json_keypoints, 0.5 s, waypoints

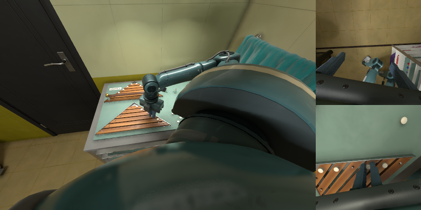R 319 -309 37, 0 0 -100, -98 -17 0, 11. L 302 435 238, 1 0 -100, 52 -85 0, 110. Base. Head -51 48. Camera 79 -61 503, 42 -52 -75, -78 -63 0
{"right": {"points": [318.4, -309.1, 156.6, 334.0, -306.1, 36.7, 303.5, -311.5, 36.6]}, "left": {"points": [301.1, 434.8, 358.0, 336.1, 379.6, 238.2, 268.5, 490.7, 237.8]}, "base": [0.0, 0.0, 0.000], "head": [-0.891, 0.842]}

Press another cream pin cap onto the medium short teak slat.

{"right": {"points": [318.4, -309.1, 156.6, 338.9, -305.2, 36.7, 298.6, -312.4, 36.6]}, "left": {"points": [300.8, 435.0, 357.5, 335.8, 379.8, 237.7, 268.2, 490.8, 237.3]}, "base": [0.0, -0.1, 0.000]}
